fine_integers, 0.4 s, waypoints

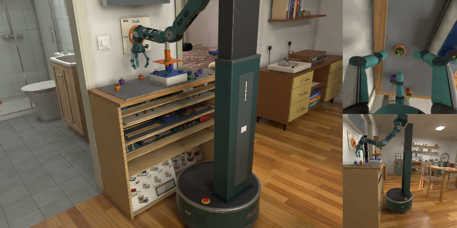R 622 105 929, -1 -1 -100, -95 32 1, 68, tips 0 -42 153, 37 21 152, -36 21 153. Base. Camera -976 1150 1307, 72 -59 -37, -65 -76 -4
62163,10462,92886,18249,-25443,-7,6771,0,-4246,15296,3657,2111,15236,-3619,2089,15279,0,0,0

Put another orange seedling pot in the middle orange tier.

62241,10323,91624,18267,-25534,8,6774,0,-4268,15300,3639,2139,15313,-3636,2080,15272,0,0,-5
